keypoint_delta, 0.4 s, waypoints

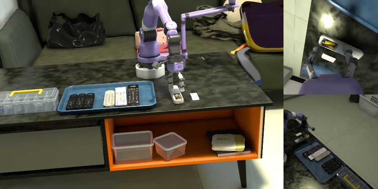R 107 623 1528, 1 99 -13, -51 12 85, 67. Camera 675, -2 39 92, 100 6 0

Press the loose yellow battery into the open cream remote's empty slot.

R499498497463512517535493542
